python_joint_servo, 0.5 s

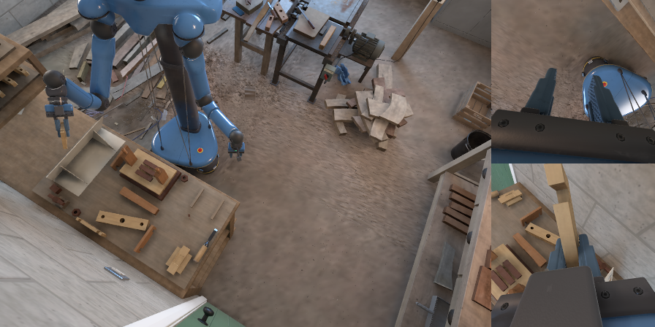R joints 4 41 126 20 -110 -30, 631 -177 1355, 79 28 -54, 51 -79 35, 18. L joints 50 2 98 0 -101 144, 320 501 866, 1 0 -100, 24 -97 0, 45. Torso joints 762. Base. Camera 1036 647 2443, -39 -4 -92, -23 97 5
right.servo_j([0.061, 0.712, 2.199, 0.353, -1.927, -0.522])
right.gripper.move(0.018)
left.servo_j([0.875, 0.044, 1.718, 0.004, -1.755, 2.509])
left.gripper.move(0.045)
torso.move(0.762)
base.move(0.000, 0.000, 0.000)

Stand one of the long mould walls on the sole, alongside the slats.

right.servo_j([-0.176, 0.751, 2.152, 0.324, -1.952, -0.602])
right.gripper.move(0.000)
